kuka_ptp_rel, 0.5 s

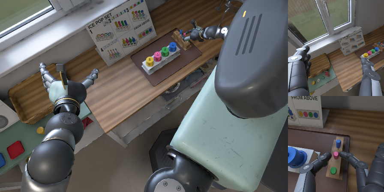R joints -28 31 30 85 -30 -12 122, 423 -609 877, 73 -13 -67, -14 -99 4, 19, tips 0 -20 145, 23 102 130, 0 16 147, -23 99 132. L joints 78 66 -42 144 -67 -12 -160, 498 121 1407, 70 -56 -45, -70 -65 -28, 126, tips 0 76 145, 23 -74 147, 0 -74 147, -23 -74 147. Torso joints 917. Base. Camera 130 212 1902, 25 -28 -93, -83 -56 -6

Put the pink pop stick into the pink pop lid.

R: PTP_REL {A1 -1.24, A2 0.88, A3 0.21, A4 1.84, A5 -0.05, A6 -0.52, A7 1.87}
R: GRIP(0.0)
R: SET_thumb({thumb_x 0.0, thumb_y 6.8, thumb_z -1.8})
R: SET_index({index_x 0.0, index_y -2.3, index_z 0.8})
R: SET_middle({middle_x 0.0, middle_y -11.7, middle_z -4.4})
R: SET_ring({ring_x 0.0, ring_y -1.2, ring_z 2.1})
L: PTP_REL {A1 0.09, A2 -0.03, A3 0.02, A4 -0.02, A5 -0.07, A6 0.07, A7 0.06}
